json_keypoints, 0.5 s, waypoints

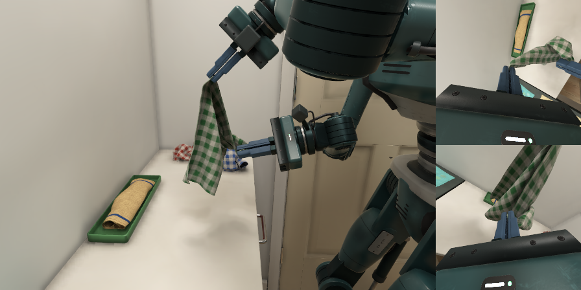R 414 41 983, 97 -2 -25, 17 -70 70, 3. L 473 67 1155, 70 -8 -71, -71 1 -70, 2. Base. Camera 397 663 1208, 11 -94 -32, -99 -12 0
{"right": {"points": [297.6, 43.0, 1012.6, 412.0, 48.9, 974.9, 415.7, 33.1, 990.6]}, "left": {"points": [388.5, 77.2, 1239.4, 465.0, 67.5, 1146.9, 480.5, 67.4, 1162.2]}, "base": [0.0, 0.0, 0.000]}

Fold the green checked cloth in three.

{"right": {"points": [291.0, 28.3, 1032.3, 405.5, 35.3, 995.6, 407.8, 17.6, 1004.7]}, "left": {"points": [387.3, 87.4, 1232.2, 464.6, 77.7, 1140.3, 478.8, 77.6, 1154.5]}}
